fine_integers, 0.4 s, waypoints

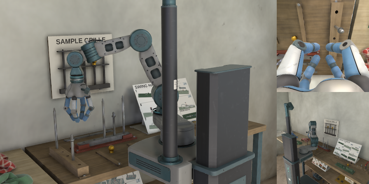R 433 237 212, 0 0 -100, 77 64 0, 29, tips 0 -24 158, 24 0 157, 0 24 157, -24 0 158. Base. Camera -860 964 600, 76 -63 -19, -64 -77 -2
43256,23689,21207,13382,28391,-63,2893,0,-2377,15762,2398,0,15713,0,2416,15717,-2422,0,15768,0,0,0

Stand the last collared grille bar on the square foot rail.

39577,29818,18068,13373,28433,13,2936,0,-2371,15765,2400,0,15689,0,2467,15688,-2412,0,15772,-6,1,-2
